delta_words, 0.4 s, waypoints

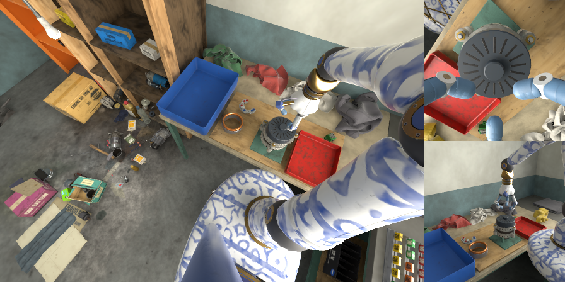R 299 534 327, 0 100 -1, 31 0 95, 43, tips 0 -29 133, 25 15 132, -25 15 132. Base. Camera 771, 0 92 40, 100 0 0

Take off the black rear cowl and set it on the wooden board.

R left 2 down 61 cw 1 open 1t500501500i500500500m500500500 B500500500
